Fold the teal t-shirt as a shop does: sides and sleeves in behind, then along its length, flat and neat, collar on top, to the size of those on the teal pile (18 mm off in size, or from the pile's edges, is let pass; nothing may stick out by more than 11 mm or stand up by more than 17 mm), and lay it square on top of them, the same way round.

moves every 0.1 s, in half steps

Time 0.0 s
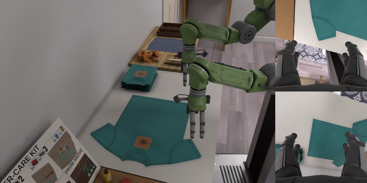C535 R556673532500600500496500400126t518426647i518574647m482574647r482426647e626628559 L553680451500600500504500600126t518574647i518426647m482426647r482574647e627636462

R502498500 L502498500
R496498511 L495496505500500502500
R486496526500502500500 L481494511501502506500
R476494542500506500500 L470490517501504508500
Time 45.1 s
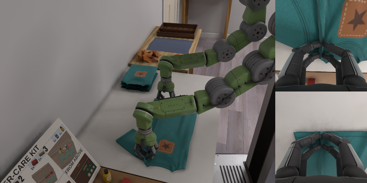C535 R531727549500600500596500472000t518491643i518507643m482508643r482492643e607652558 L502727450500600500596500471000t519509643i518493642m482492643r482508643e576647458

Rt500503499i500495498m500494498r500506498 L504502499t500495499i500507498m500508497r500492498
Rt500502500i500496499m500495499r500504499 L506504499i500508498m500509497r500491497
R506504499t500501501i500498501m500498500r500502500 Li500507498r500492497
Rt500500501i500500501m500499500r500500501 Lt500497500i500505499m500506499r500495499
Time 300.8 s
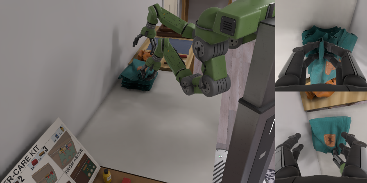C535 R501679633470595506588530463109t518437647i518563647m482562647r482437647e585641594 L503711594457589513414455525001t519510644i518493643m482492643r482510644e563679521

L504494497
L504492497498498500500
L506492499
L508492499
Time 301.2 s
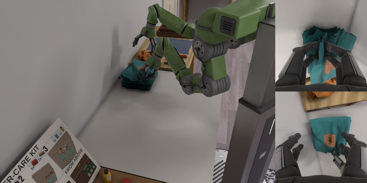C535 R501679633470595506588530463109t518437647i518563647m482562647r482437647e585641594 L503709594457590512414456525001t519510644i518493643m482492643r482510644e563678522

L510494497
L510494497
L510496497
L512498496
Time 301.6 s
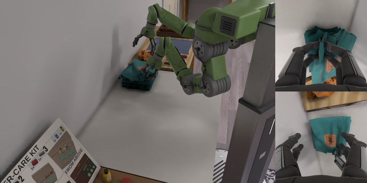C535 R501679633470595506588530463109t518437647i518563647m482562647r482437647e585641594 L505709594457590512414456525001t519510644i518493643m482492643r482510644e564678521

L512498496
L512498496
L512498496
L512498496
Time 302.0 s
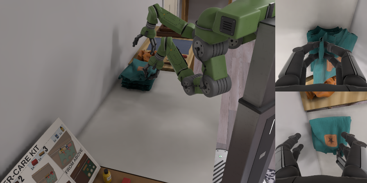C535 R501679633470595506588530463109t518437647i518563647m482562647r482437647e585641594 L507709593457590512414455525001t519510644i518493643m482492643r482510644e565678520

L512498498
L512498498
hold
hold
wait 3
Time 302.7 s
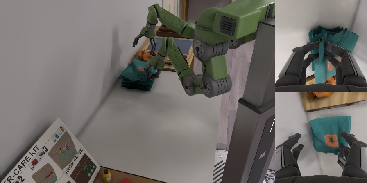C535 R501679633470595506588530463109t518437647i518563647m482562647r482437647e585641594 L509709593457590512414456525001t519510644i518493643m482492643r482510644e565678519

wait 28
L504498497
L506498497
L508498499
L508498499
